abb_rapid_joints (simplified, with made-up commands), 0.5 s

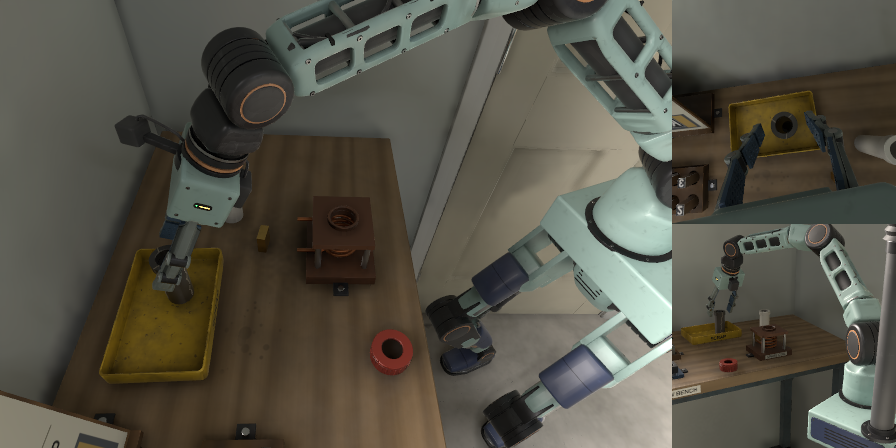R joints 34 50 44 65 -45 52 24, 756 -159 108, 44 -12 -89, -22 -97 2, 72. Torso joints 274. Camera 702 217 561, -29 -58 -76, -92 38 6
MoveAbsJ [34.1,50.4,43.9,64.7,-45.1,52.0,24.0], v10, fine, tool0;
g_MoveTo 72.3;
Set_torso [274.1];

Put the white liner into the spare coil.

MoveAbsJ [35.5,46.9,45.2,64.3,-42.5,55.5,22.1], v100, fine, tool0;
